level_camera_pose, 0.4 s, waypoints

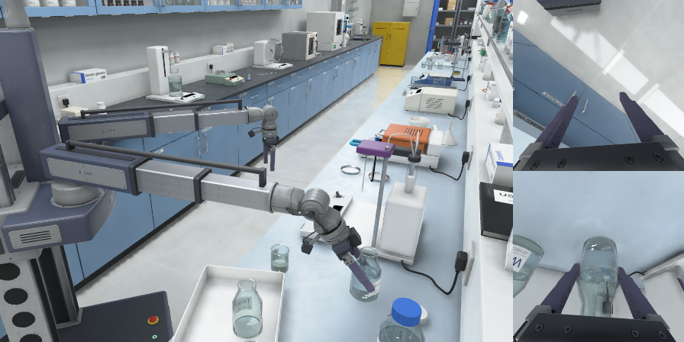R 275 622 759, 59 81 -9, 15 -1 99, 70. L 55 667 1583, 0 100 0, -30 0 95, 80. Camera 705, 0 40 91, 100 0 0
R569656440559581491515499599070 L514667646500600500470500595080

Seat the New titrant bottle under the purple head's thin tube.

R572653481562577488519500598060
